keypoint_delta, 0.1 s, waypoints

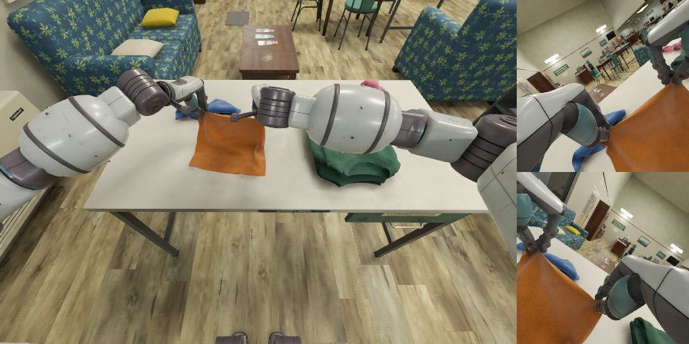R 5 476 577, -3 94 33, -7 -33 94, 0, tips 21 46 154, 32 63 155, 6 63 154. L -200 472 608, 11 95 31, -31 33 -89, 0, tips 21 -47 153, 29 -62 155, 6 -61 154. Base. Head 0 55. Camera 1423, 0 82 57, 100 0 0

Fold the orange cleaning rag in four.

R499528451501489535503479541t502520493i498486494m501495497 L492529462516485538516479534t502482494i500513495m500503499 B500500500 E500499
